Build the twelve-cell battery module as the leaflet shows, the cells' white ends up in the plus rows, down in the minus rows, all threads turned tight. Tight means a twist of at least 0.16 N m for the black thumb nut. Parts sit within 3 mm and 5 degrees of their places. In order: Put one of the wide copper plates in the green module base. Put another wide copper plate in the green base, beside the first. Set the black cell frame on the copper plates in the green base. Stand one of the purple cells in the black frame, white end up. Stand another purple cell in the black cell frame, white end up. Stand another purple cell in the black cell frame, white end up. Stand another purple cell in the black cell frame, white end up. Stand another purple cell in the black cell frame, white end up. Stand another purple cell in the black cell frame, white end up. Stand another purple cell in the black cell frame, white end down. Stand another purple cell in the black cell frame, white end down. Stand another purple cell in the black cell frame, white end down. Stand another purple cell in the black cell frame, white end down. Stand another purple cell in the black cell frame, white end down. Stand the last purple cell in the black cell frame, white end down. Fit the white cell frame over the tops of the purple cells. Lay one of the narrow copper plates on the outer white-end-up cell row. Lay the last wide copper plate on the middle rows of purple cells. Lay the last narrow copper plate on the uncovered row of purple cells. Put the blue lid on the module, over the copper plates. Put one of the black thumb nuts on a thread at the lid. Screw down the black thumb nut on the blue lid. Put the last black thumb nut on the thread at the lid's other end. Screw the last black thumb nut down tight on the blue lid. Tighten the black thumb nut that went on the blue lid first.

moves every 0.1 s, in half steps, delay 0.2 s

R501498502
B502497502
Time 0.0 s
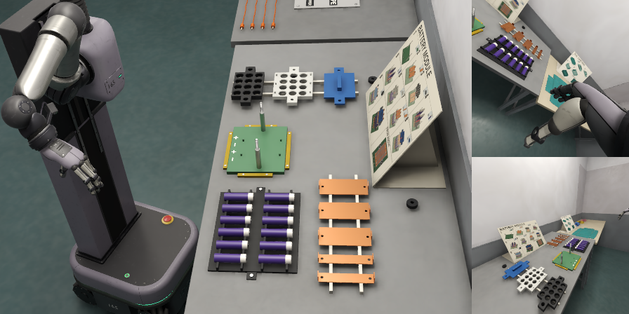C542 R392742508500600500590500456081t513490603i518589604m503590605r489590602e383687587

B507490508
B514480517
B521470525
B527462532
B533455538
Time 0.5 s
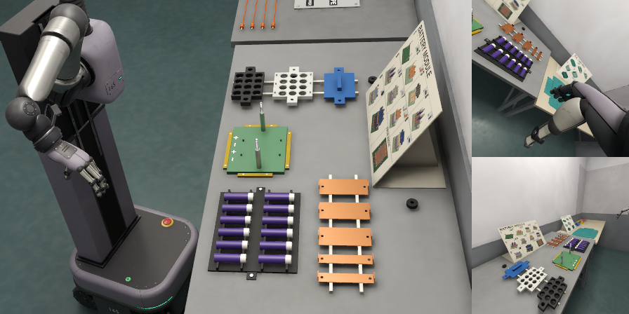C542 R399741501500600500592500460081t513490603i518589604m503590605r489590602e387687579

B537449543
B540446547
B541445548
B541445547
B539447545
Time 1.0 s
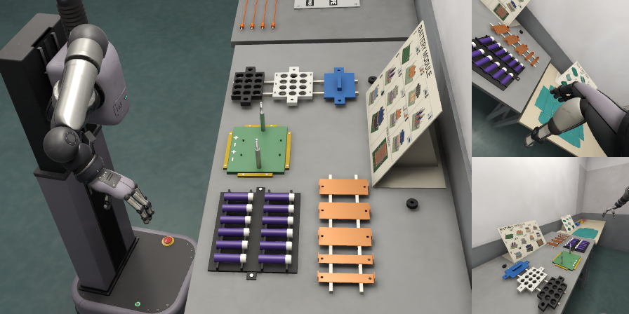C542 R429742477500600500597500475081t513490603i518589604m503590605r489590602e405687554

B536452541
B531458536
B525466529
B518475522
B511485513
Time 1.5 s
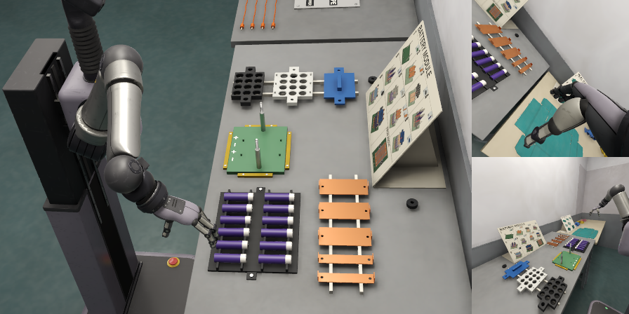C542 R460742460500600500599500488081t513490603i518589604m503590605r489590602e426687533

hold
hold
hold
hold
hold
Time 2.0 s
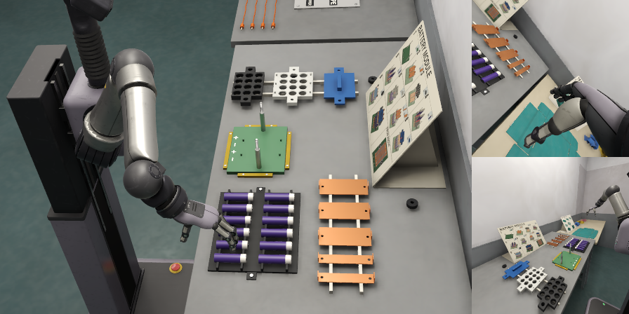C542 R465742459500600500600500491081t513490603i518589604m503590605r489590602e429687530

hold
hold
hold
hold
R502508504502502502500
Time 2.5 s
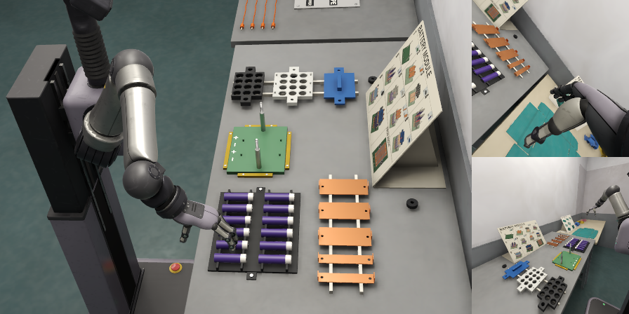C542 R465742459500600500600500490081t513490603i518589604m503590605r489590602e429687530

R505526506507504509500e499502492
R513550515513506517500e497502484
R520572524514508525500e494502477
R527590532516510531500e494504473
R539600541511510533500e492506469
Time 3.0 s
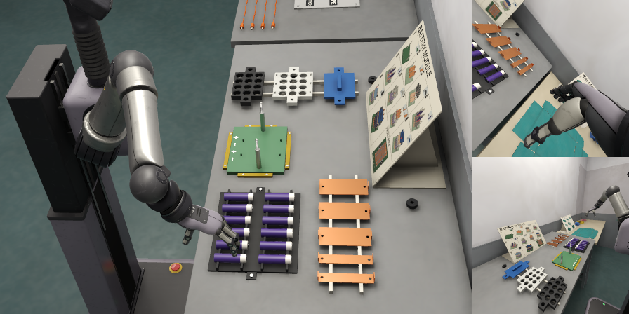C542 R466749461492599506599509488081t513490603i518589604m503590605r489590602e429687528

R552598550506506531500e491508465
R569590560498502524500e491508465
R587574569493498513500e489508465
R602552577488494501500e487508465
R614528583485492487500e485506467
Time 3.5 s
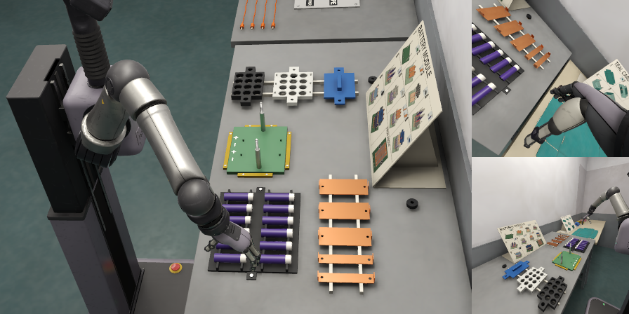C542 R478770471471595511594530484081t513490603i518589604m503590605r489590602e427689521

R619502588486490473500e484506469
R617482590489490465500e484504473
R605468587493488463500e486504475
R586462575497490466500e488504479
R561464559500492472500e489504485
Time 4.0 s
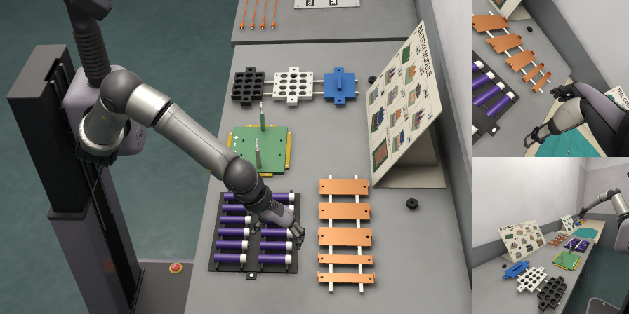C542 R503771489487599500599513489081t513490603i518589604m503590605r489590602e425690515

R537476537501496482500e493502489
R516486519501498490500
hold
hold
R498500502
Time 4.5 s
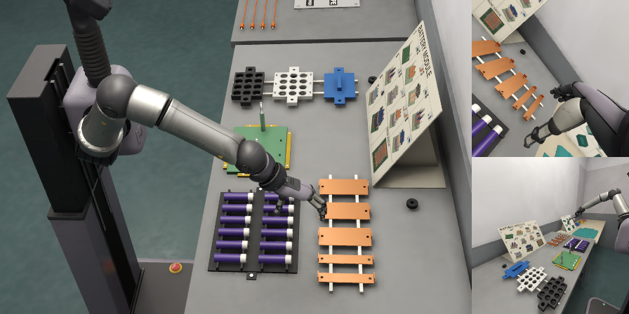C542 R512767497500600500600500492081t513490603i518589604m503590605r489590602e424691513

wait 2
R499504510500498502500
R504512526500494506500
R508526551501488512500e520512500
R512540575501482518500e530522496
R510552595502476522500e539530493
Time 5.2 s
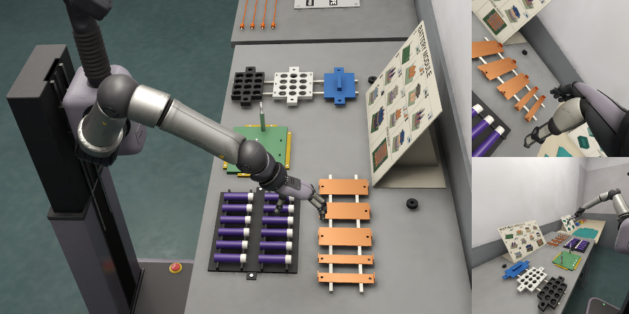C542 R513769500498600500600502496081t513490603i518589604m503590605r489590602e425691514

R509560611500474526500e548534496
R506564625498472528500e554540496
R505566633496472526500e558550497
R505562635494474522500e561558495
R505556631493478515500e559564495
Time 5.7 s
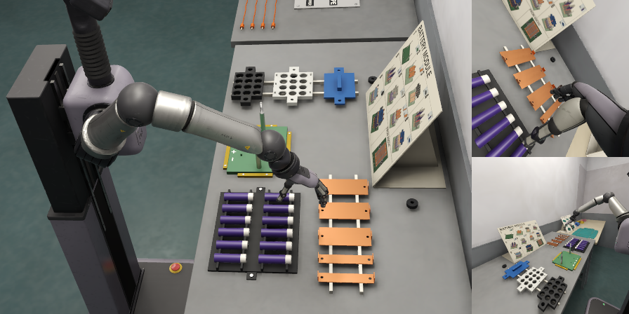C542 R514782524479598497597521514081t513490603i518589604m503590605r489590602e436699513

R510544623491484509500e557568495
R519532616492490501500e552572496
R528516605495498492500e548574496
R535502591497506484500e541574493
R542488576500514476500e535572493
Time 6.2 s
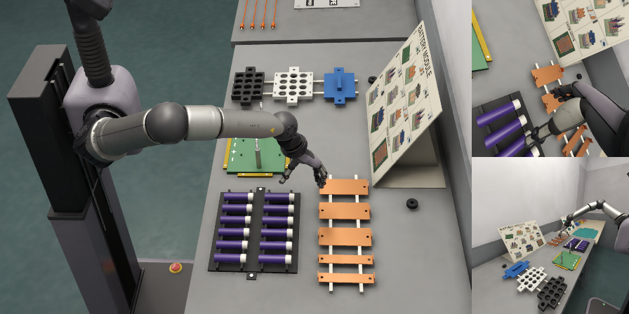C542 R517791549473596488593529523081t513490603i518589604m503590605r489590602e448713513

R547478562504520472500e529570494
R548472546506524470500e523564494
R548468532508526471500e517560493
R543468518510526473500e512548495
R535472509510524477500e508540495
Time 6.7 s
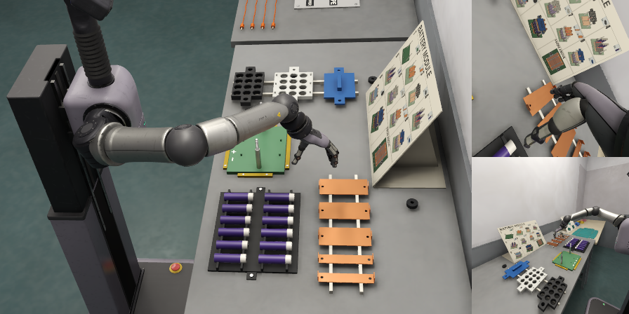C542 R527787562490599493599511510081t513490603i518589604m503590605r489590602e454728511

R526476504507520483500e504528496
R516484501505514488500e504518498
Re502508500
hold
hold
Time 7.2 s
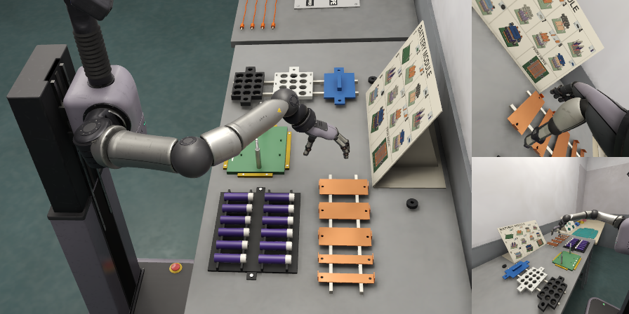C542 R534783563502600499600498496081t513490603i518589604m503590605r489590602e455734511

hold
hold
hold
R498498504
R496496506
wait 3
R510512501t500501500r500499500
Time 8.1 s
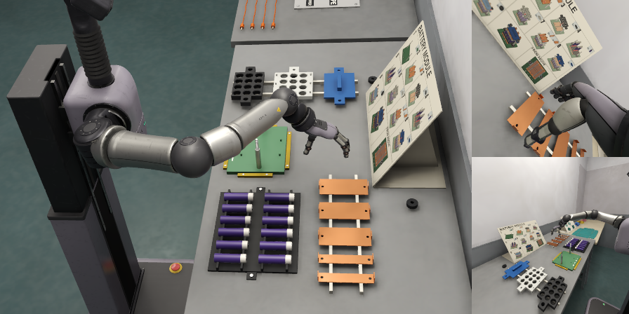C542 R533783563502600500600498496081t513490603i518589604m503590605r489590602e455734511

R522526498i500499500m500499500
R536552497
R545568496
R540582497e520550528
R530586496
R516576499
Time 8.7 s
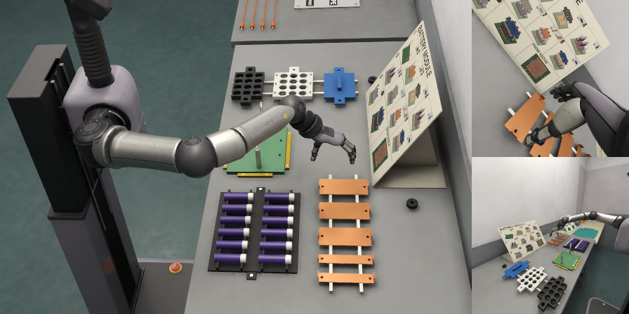C542 R540792563501600499600499497081t513491603i518588604m503589605r490589602e459739515

R506558500
R500534502
hold
hold
hold
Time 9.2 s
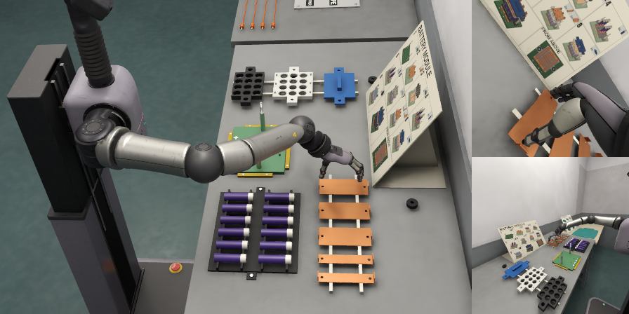C542 R543806562502600499600498497081t513491603i518588604m503589605r490589602e460745518

hold
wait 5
R504502494
R509506491
R509516491
R504520494
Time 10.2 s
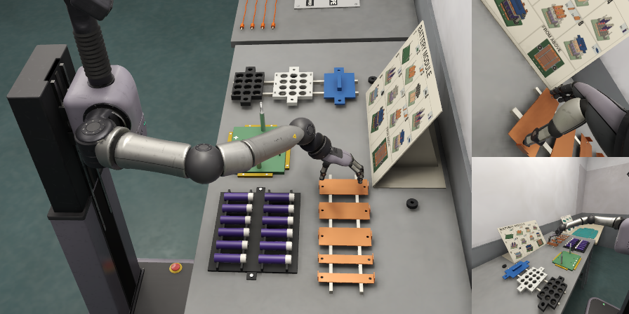C542 R544806561502600499600498496081t513491603i518588604m503589605r490589602e460746518

R500516498
hold
hold
hold
hold
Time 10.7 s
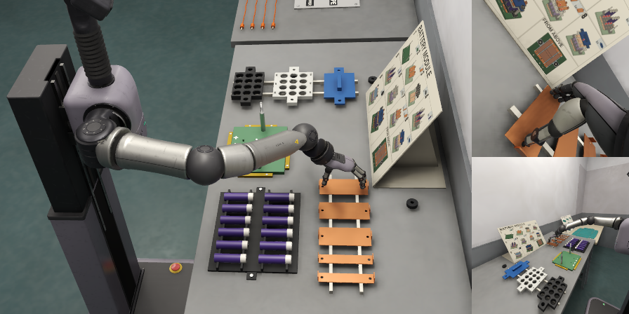C542 R544809560502600499600498496081t513491603i518588604m503589605r490589602e460747518

Rm500505499
Rt501491497m500512498
Rt501486494
Rt501488495
Rt501491495m500503499
Rt501489494m500507497
Rt502489494m500511496
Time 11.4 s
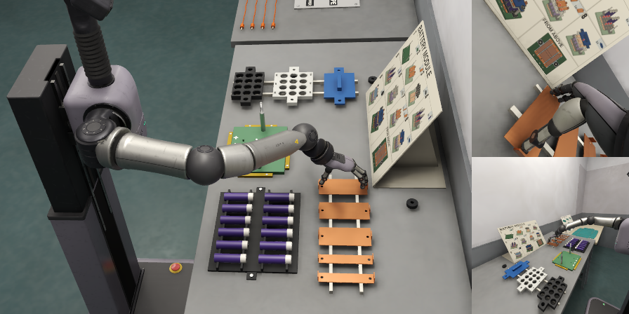C542 R544809560502600499600498496081t513483601i518588604m503597604r490589602e460747518

Rt503489494m500516494
Rt504489493m499518492
Rt505488492m499519491
Rt504486491
hold
hold
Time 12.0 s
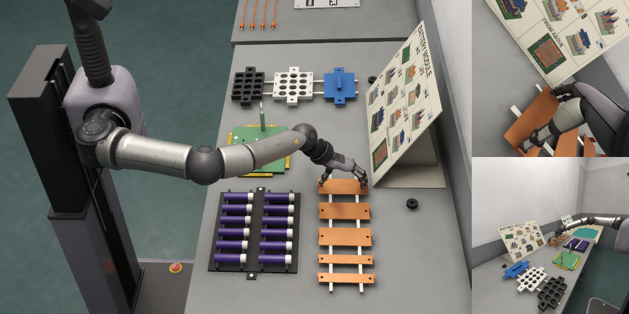C542 R544809560502600499600498496081t515484601i518588604m504598605r490589602e460747518

R498478504
R493460507
R472450528e499478492
R446458552
R424472574
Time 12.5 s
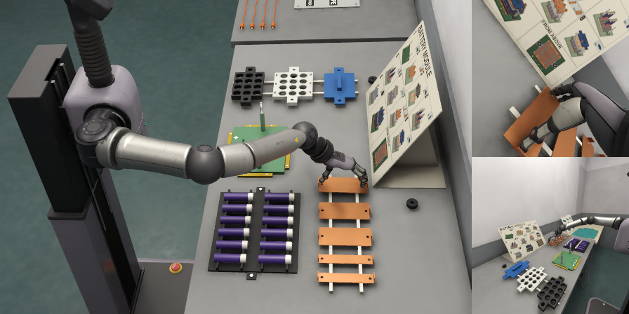C542 R544806561502600500600498496081t515484601i518588604m504598605r490589602e460745518

R413484587
R408492593e503486510
R406496593500498502500e508492521
R406494593e510494527
R406496591e511494533
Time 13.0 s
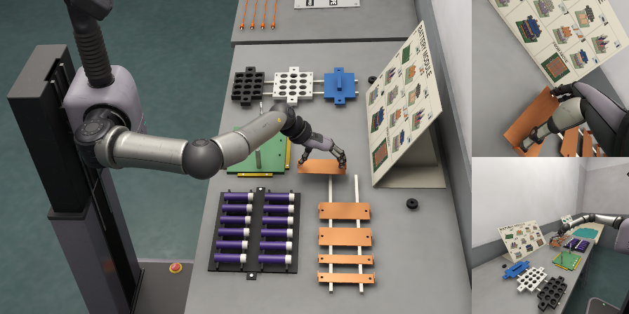C542 R528801577502600499600498496081t515484601i518588604m504598605r490589602e460741518

R408494593
R408494593500498500500
R406494593
R406496593e515498565
R410500589e513502567
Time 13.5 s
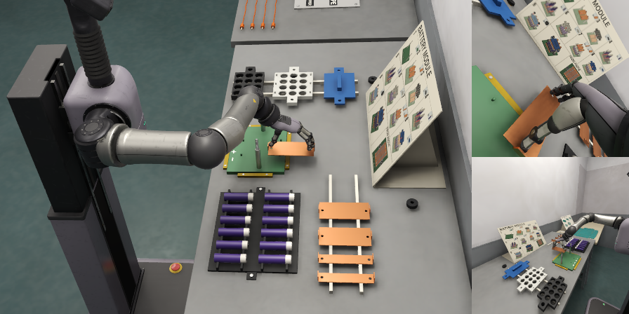C542 R508801597502600500600498498081t515484601i518588604m504598605r490589602e463739527

R417506582e511508567
R439520557e508516553
R465530533e505522537
R487528513e503518516
Re502508506
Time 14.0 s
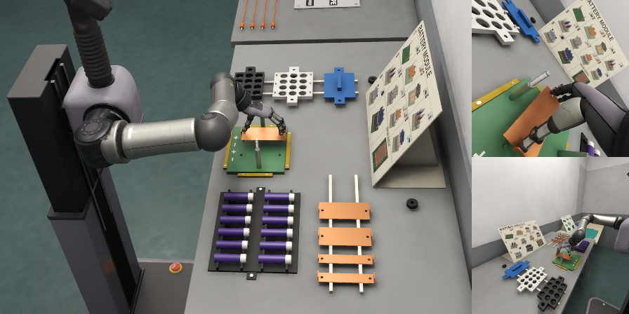C542 R491802613502600499600498498081t515484601i518588604m504598605r490589602e465741540

R498504500
hold
hold
hold
hold
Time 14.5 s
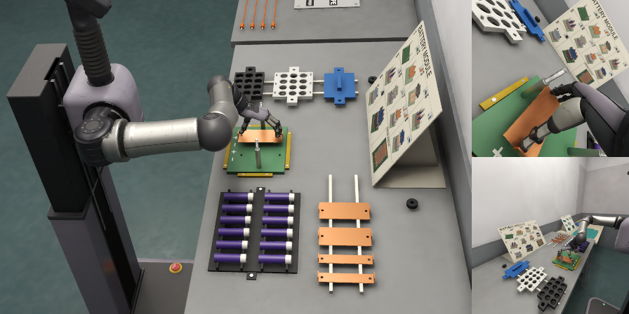C542 R490805614502600500600498498081t515484601i518588604m504598605r490589602e465742541

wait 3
R500498500
hold
hold
R500498498502500498500
R502498496504500494500
R504502494
R502506496504500496500
R500510498
R500512500
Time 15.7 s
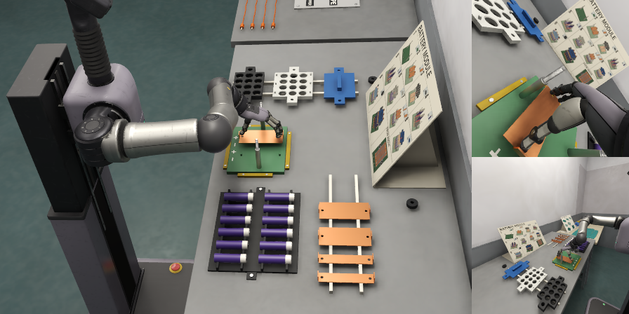C542 R491806613504600502600496498081t515484601i518588604m504598605r490589602e465742539

R500512500
R500512502
R498514502
R500496502
hold
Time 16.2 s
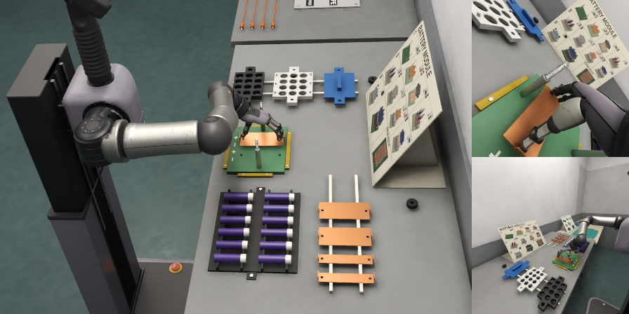C542 R491808613504600502600496498081t516484601i518588604m504598605r490589602e465744540

hold
hold
hold
hold
R498486500
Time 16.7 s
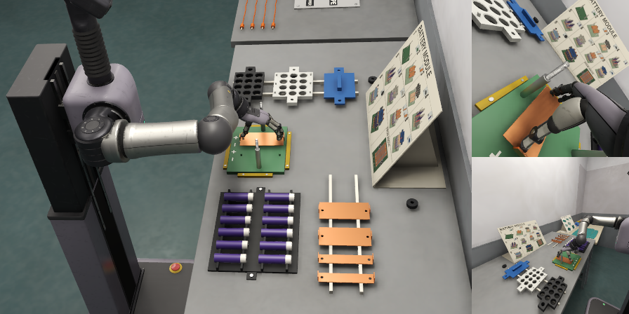C542 R491808613504600502600496498081t516484601i518588604m504597605r490589602e465743540

R498476500
R498476500
hold
hold
hold
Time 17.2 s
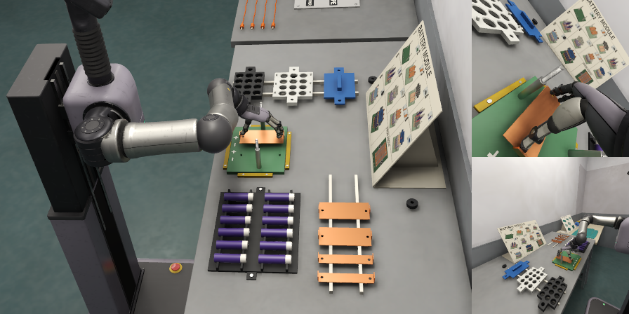C542 R491805613504600503600496498081t516484601i518588604m504598605r490589602e465741539

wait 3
R498500502
R498504502498502500500
R498508502
R498512502
R498512500
R498512500
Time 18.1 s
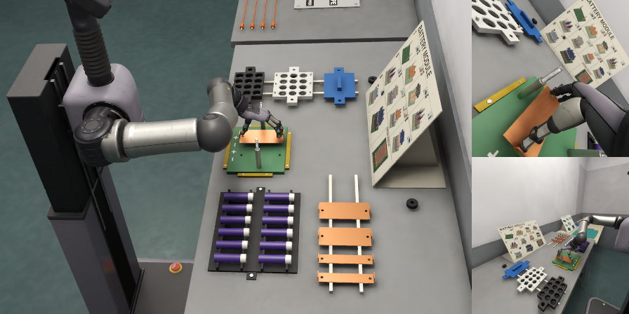C542 R491806613504600502600496497081t516484601i518588604m504598605r490589602e465742540

R498512500
R500512502
R500512502
R500512502
R498508500
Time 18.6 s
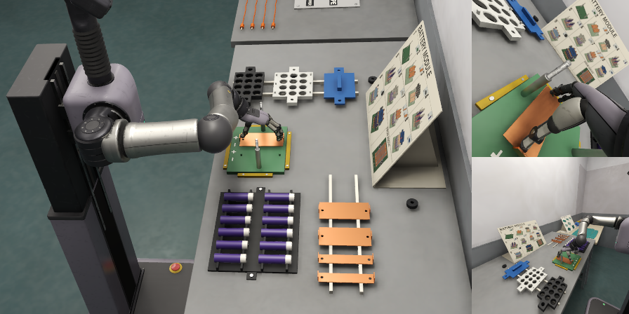C542 R491809613504600502600496497081t516484601i518588604m504598605r490589602e465743541

R498498500
Rt503494498m499506497
Rm498509495
Rm498512493
Rt502494497m498516492
